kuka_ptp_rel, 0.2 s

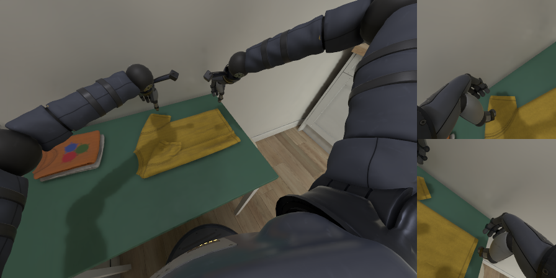R joints -52 137 30 99 72 -31 67, 621 -290 120, 5 0 -100, 100 0 5, 31, tips 15 24 125, 21 70 125, 4 70 125, -13 70 122, -28 73 109. L joints 85 10 -86 72 46 -73 68, 681 -20 122, 9 0 -100, -100 0 -9, 40, tips 15 -19 124, 21 -75 125, 4 -74 125, -12 -75 122, -28 -77 109. Torso joints 606. Base. Head -23 52. Camera 119 -30 530, 56 -24 -79, -40 -92 0

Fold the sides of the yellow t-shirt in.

R: PTP_REL {A1 -1.38, A2 0.75, A3 0.27, A4 -0.85, A5 -0.09, A6 0.46, A7 0.51}
R: GRIP(31.2)
L: PTP_REL {A1 -0.64, A2 -0.31, A3 0.25, A4 -2.19, A5 0.85, A6 1.03, A7 -1.69}
